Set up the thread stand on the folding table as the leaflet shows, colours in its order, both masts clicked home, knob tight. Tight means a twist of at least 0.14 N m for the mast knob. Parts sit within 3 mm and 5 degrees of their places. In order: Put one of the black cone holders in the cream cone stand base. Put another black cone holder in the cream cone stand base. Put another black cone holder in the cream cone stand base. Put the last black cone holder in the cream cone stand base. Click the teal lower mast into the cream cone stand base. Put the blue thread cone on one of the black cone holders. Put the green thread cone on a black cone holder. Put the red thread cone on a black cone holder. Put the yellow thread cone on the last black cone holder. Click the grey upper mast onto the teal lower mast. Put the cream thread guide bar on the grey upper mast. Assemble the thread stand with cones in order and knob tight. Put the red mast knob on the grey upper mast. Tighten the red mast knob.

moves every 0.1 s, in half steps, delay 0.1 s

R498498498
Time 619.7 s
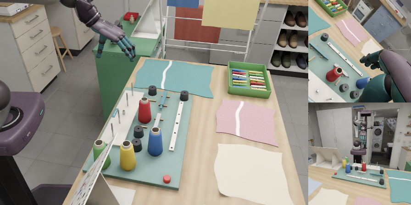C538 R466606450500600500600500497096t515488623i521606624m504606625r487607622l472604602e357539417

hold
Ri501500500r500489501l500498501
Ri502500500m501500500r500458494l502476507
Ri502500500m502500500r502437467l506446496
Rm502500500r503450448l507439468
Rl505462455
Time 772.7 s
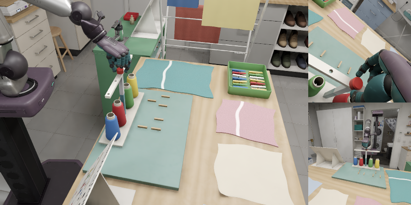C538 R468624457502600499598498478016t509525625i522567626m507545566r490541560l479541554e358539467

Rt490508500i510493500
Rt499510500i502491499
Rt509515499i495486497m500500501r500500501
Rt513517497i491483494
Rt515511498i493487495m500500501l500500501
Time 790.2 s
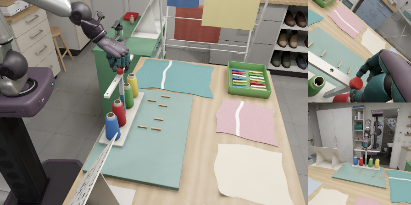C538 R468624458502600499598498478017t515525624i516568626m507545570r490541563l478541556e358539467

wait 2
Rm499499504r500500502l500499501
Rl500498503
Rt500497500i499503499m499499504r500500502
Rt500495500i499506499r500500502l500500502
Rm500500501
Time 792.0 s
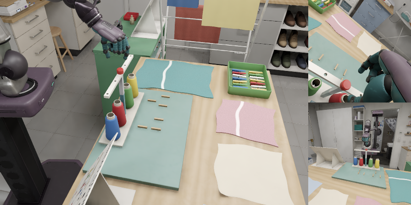C538 R465608458502600499598498478034t515513624i515581625m506544574r490541566l479539560e349539466

R480470502
R486478501i500502500
R488482501
hold
hold
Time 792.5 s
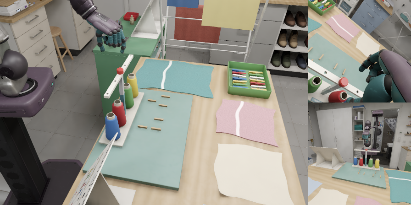C538 R462603458502600499598498478039t515510624i515584625m506544574r490541566l479539560e346540466

hold
hold
hold
hold
hold
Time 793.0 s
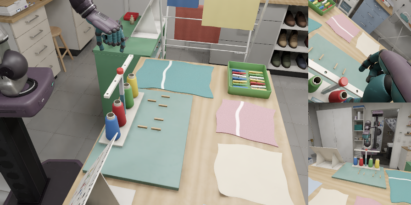C538 R462603459502600499598498478039t515510624i515584625m506544574r490541566l479539560e346540466

hold
hold
hold
hold
hold
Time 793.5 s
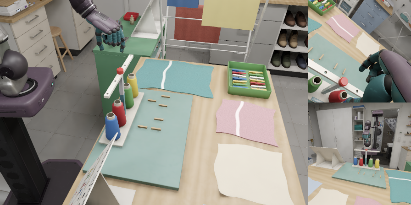C538 R462603459502600499598498478039t515510624i515584625m506544574r490541566l479539560e346540466

done
